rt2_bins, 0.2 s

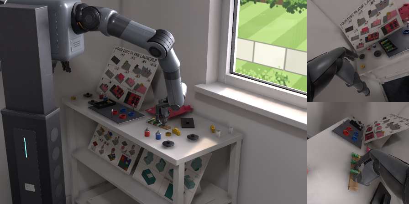R 343 -418 23, 1 4 -100, 67 74 4, 7, tips 17 30 123, 25 63 124, 6 44 74, -13 40 66. L 419 180 195, 0 0 -100, -94 34 0, 96, tips 17 13 122, 29 -106 123, 6 -107 125, -18 -107 121. Base. Camera -1542 -1036 849, 89 31 -34, 33 -94 0

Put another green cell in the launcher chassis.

0 128 128 128 128 128 128 252 128 130 128 128 127 128 128 128 128 128 128 128 128 128 128 128 128 128 0 128 128 128 128 128 128 128 128 128 128 128 128 128 128 128
